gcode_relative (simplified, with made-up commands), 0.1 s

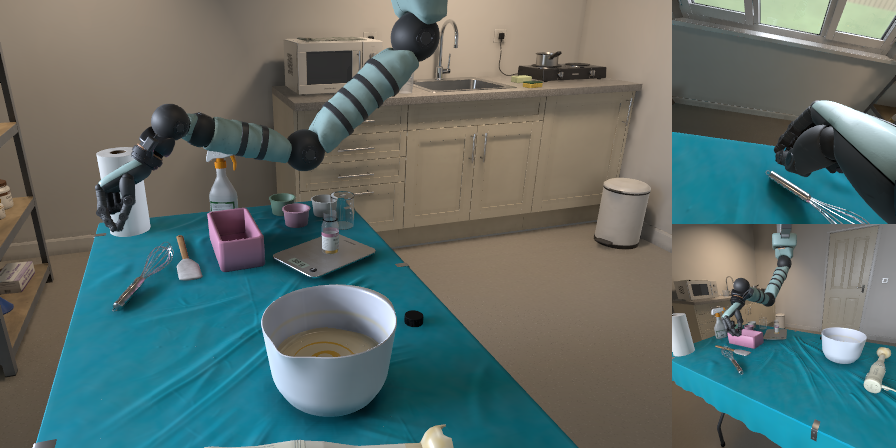R 680 -245 191, 27 33 -91, 70 -71 -5, 0, tips 15 45 123, 21 54 125, 5 52 124, -11 40 64, -27 37 58. Base. Camera 1159 764 606, -70 -61 -38, -66 75 -1

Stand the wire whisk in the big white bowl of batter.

G91 G1 X-12.3 Y-13.2 Z-5.1 A-0.8 B0.2 C-2.0 S38.0
M100 (thumb) -0.2 -7.0 0.1
M100 (index) 0.6 3.8 -0.2
M100 (middle) 0.0 6.3 0.3
